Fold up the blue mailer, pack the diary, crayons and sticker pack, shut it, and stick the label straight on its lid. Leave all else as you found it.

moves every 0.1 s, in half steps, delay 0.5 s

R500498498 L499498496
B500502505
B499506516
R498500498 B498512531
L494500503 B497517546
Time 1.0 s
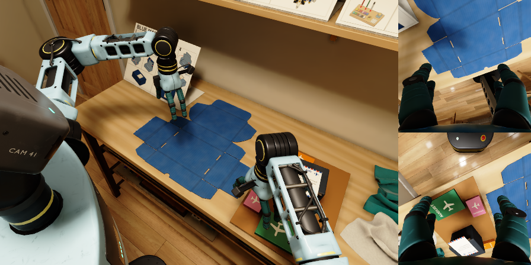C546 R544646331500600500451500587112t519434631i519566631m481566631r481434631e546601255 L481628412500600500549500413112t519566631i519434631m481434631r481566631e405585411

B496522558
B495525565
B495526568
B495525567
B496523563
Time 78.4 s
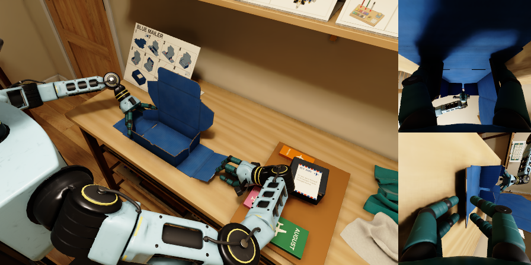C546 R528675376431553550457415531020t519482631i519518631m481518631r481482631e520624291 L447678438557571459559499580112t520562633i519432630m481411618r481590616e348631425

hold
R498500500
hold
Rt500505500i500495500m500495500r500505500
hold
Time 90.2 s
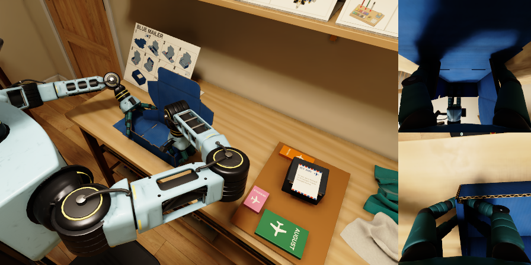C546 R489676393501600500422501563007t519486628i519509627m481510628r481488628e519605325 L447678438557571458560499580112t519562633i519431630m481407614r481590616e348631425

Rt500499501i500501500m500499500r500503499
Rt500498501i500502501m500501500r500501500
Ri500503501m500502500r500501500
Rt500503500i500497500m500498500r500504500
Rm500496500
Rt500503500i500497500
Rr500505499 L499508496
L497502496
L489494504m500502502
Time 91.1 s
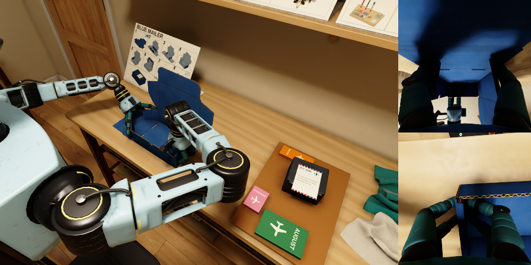C546 R488676393500600500423500563011t519484629i519511628m481512628r481486628e519605325 L446678438557571458560499580112t519562633i519431630m481407614r481590616e348631425

L474486515m500502501
Rr500504499 L459474530m500502501
L444458541i499505501m500502501
Rr500503499 L440440541t501496501i500504501m500501501
R500502498 L441424535
L455428522
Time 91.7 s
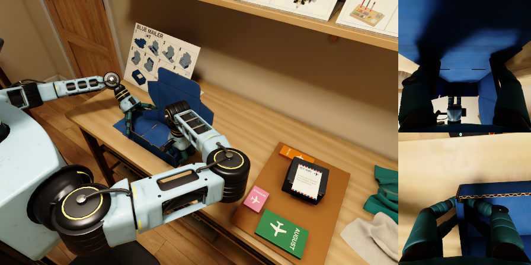C546 R489676393500600500422500563008t519485630i519509629m481511629r481487629e519605324 L446677438557571458560499580112t520561633i519432630m481407614r481590616e348631425

L474454511500502500500
L488478502
hold
hold
hold
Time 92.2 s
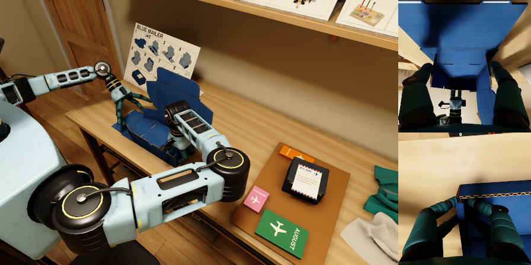C546 R488676393500600500422500563008t519485630i519509629m481511629r481487629e519605325 L436668446557571457560501580101t522553636i519436632m481409616r481590616e341626426

hold
hold
hold
L502500498
hold
Ri500499500
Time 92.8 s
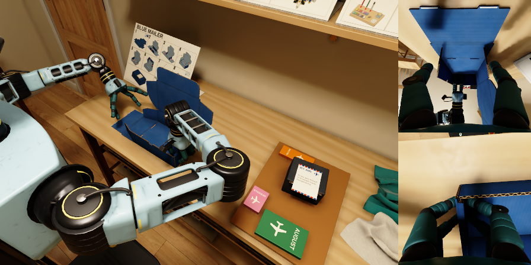C546 R488676393500600500422500563008t519485630i519509629m481511629r481487629e519605325 L432662447556571457560501580100t522553636i519436632m481410616r481590616e339623426

Rm500496498
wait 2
Lt497505496i500503500m500509507r500491508
Lt497495498i500515503m500515510r500485510
Lt497492499i500515504r500485510
Lt499486500i500514503m500516509r500485509
Lt500486499i500510501m500516508r500484508
Ri500498499 Lt500488498m500516507r500483507
Lt500492498i500506500m500517506r500483506
Lt500496498i500505499m500517505r500483505
Li500505499m500517504r500483504
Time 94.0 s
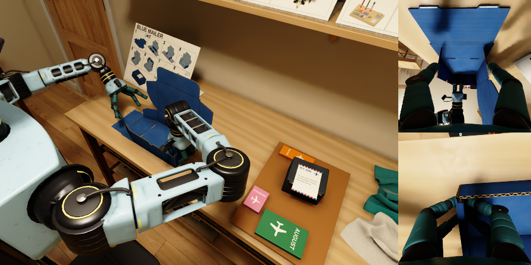C546 R488676393500600500422500563009t519485630i519510629m481511629r481487629e519605325 L433662447556571457560501580083t519548634i519449635m481422625r481577626e339623426

Li500505499m500517503r500482503
Li500505499m500518502r500482502
Li500505498m500518500r500482500
Li500505498m500517499r500482499
Rt500501500 Li500505498m500517498r500484498
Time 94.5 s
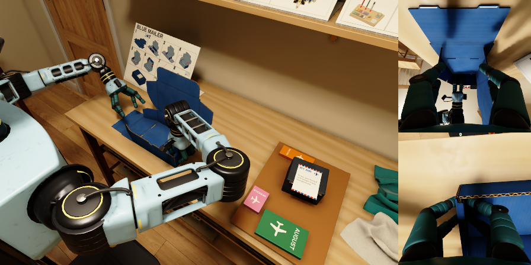C546 R488676393500600500422500563008t519485630i519509629m481511629r481487629e519605325 L433662447556571457560501580057t519533631i519459635m481446635r481553636e339623426

L512482486498500500500t500495500i500506498m500479494r500522494
L532454462496498503500i500507499m500485494r500517494
L553442446487490508500t500495500m500499495r500503494
Ri500499500 L567454443472476515500t500495500i500505500m500494497r500510496
L572472450461462521500t500495500i500505500m500503499r500500498
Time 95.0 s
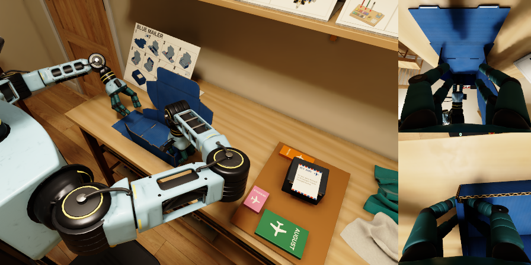C546 R488676393500600500422500563008t519485630i519509629m481511629r481487629e519605325 L433662447556571457560501580050t519533631i519466632m481472637r481527638e339623426

L574486458454456525500t500495500i500505500m500505499r500495499
L572494462452452527500t500495500i500505500m500505500r500496500
L571496465452452527500t500495500i500505500m500505500r500495500
L570496463452450527500t500495500i500505500m500505500r500495500
L570496463452450527500t500495500i500505500m500505500
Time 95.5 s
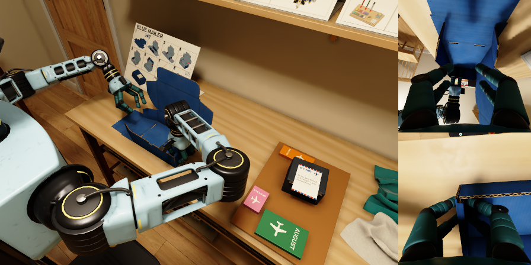C546 R488676393500600500422500563009t519485630i519509629m481511629r481487629e519605325 L440655440556570455555509583037t519527631i519474631m481464632r481537632e342622427

L570496463452450527500t500495500i500505500m500505500r500495500
L569498465452450527500t500495500i500505500m500505500r500495500
L569498465452450527500t500495500i500505500m500505500r500495500
Ri500498499 L569496465452450527500t500495500i500505500m500506500r500495500
Rm500497499 L570496463452450527500t500495500i500505500m500506500r500495500
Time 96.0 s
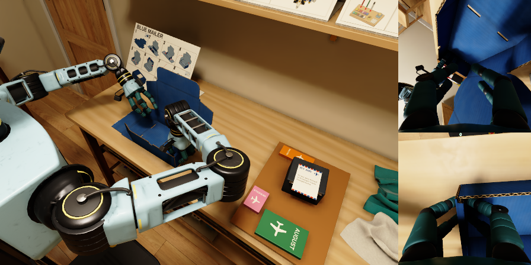C546 R488676393500600500422500563009t519485630i519510629m481511629r481487629e519605325 L455653432558565451521546586021t519519631i519481631m481468631r481535631e353625429

L574498462454450527500t500495500i500505500m500506500r500495500
L583502454460456524500t500495500i500505500m500506500r500495500
L596510444469466518500i500505500m500506500r500495500
L604518434479478510500m500506500r500495500
L609524427m500506500r500495500
